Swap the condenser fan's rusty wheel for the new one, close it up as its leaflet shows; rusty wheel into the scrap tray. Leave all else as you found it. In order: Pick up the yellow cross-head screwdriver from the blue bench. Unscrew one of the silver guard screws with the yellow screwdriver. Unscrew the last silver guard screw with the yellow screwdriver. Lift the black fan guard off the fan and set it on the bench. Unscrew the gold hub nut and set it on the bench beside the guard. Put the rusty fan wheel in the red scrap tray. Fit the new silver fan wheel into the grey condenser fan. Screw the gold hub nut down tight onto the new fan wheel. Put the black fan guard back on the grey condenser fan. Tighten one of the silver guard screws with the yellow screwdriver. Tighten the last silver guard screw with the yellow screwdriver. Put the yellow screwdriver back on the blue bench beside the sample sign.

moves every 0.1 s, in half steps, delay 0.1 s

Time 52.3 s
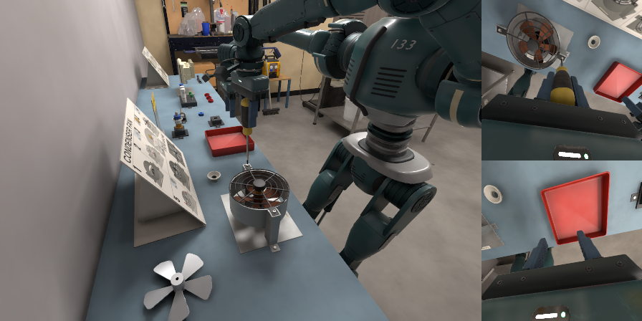C533 R486580462501600500469500595058e529511521 L502559392500600500462500592030e552484340

L500500500500622498500
L500500500500620498500e492522488
L500500500500620500500
L500498500502620500500
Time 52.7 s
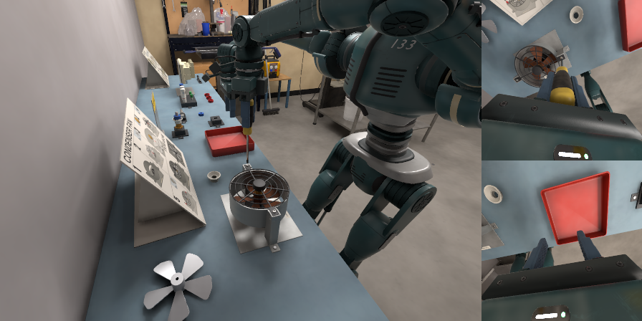C533 R486580462501600500469500595058e529511521 L502559392500600500547500589030e550490336

L500500500502622498500
L498500500500620498500
L498500500500620500500
L500500500500620500500e496516496
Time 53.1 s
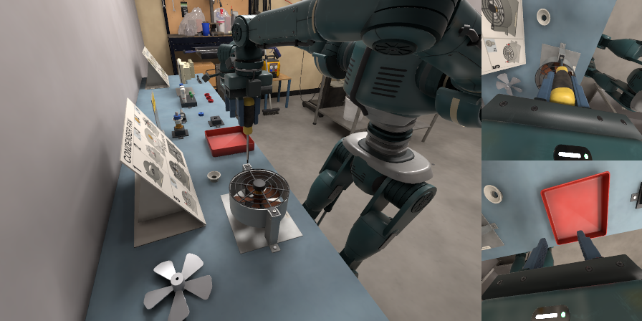C533 R486580462501600500469500595058e529511521 L502559392501600500598499521030e548496334

L500500500500620500500
L500500502500620498500
L500500500500620498500
L500500500500620498500
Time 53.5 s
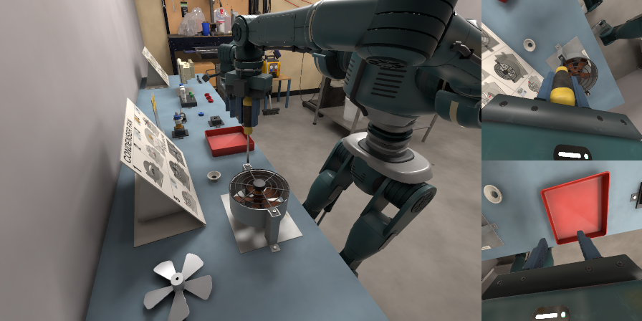C533 R486580462501600500469500595058e529511521 L502559392501600500579499439030e547500333

L500500500500622500500
L500500502500622500500e498510498
L500498502500622498500
L500500500500614498500
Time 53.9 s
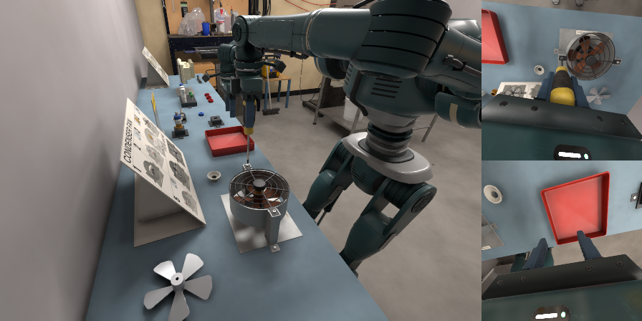C533 R486580462501600500469500595058e529511521 L502559392500600499504499400030e546503332

L500510500500572500500
L500516500500520500500
L500514500500458500500
L500508500500408500500
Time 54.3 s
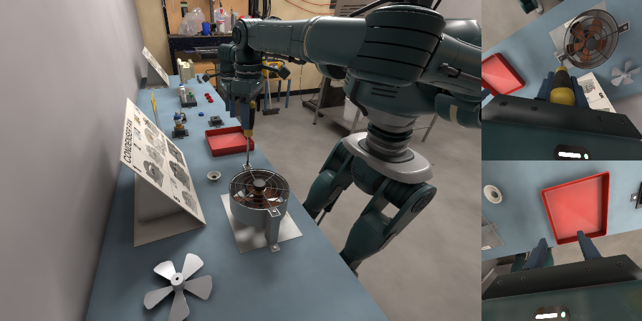C533 R486580462501600500469500595058e529511521 L502560392500600499467499406030e546506332

L502506500500382500500
L502506500500378500500e504482502
L502506500500380500500
L502506500500378500500
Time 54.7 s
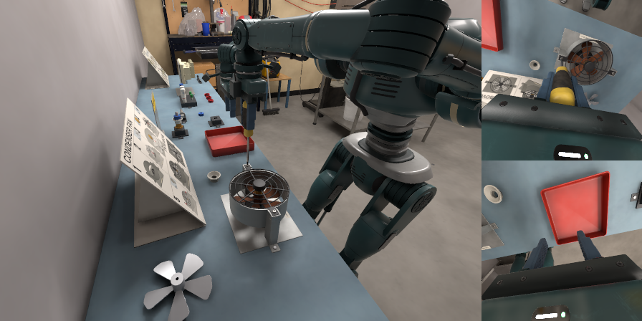C533 R486580462501600500469500595058e529511521 L502560392500600499546499411030e546503332

L502506500500376500500
L502506500502378500500
L502506500502378500500e506480504
L502506502500378500500
